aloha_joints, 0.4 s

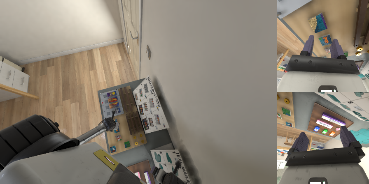R joints -48 -5 0 142 0 -106 1, 74 -210 1077, -20 7 -98, -7 -100 -6, 94. L joints -35 16 -16 107 3 -69 39, 131 224 896, 0 0 -100, 32 -95 0, 50. Torso joints 671. Base. Camera 207 31 1794, 30 20 -93, 56 -83 0
[-0.611, 0.271, -0.278, 1.865, 0.058, -1.203, 0.683, 0.54, -0.838, -0.080, -0.003, 2.476, 0.005, -1.847, 0.011, 1.00, 0.671, 0.000, 0.000, 0.000]

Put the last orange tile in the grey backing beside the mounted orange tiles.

[-0.771, -0.050, -0.202, 1.836, -0.203, -1.090, 1.065, 0.54, -0.837, -0.080, -0.004, 2.475, 0.005, -1.846, 0.011, 1.00, 0.671, 0.000, 0.000, 0.000]
